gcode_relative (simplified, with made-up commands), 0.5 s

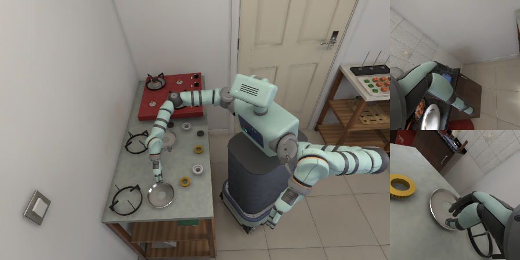R 641 -113 56, 5 10 -99, 51 85 12, 14, tips 13 26 105, 20 52 105, 5 53 105. L 400 428 384, 0 0 -100, -97 -26 0, 81, tips 13 10 103, 18 -89 104, 3 -90 105. Base. Camera 723 580 1118, -29 -62 -73, -85 51 -9

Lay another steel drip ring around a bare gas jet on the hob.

T1 G91 G1 X0.8 Y1.3 Z-8.2 A0.0 B-0.5 C0.2 S13.8
T2 G91 G1 X0.0 Y0.0 Z0.0 A-0.1 B0.0 C0.0 S80.6
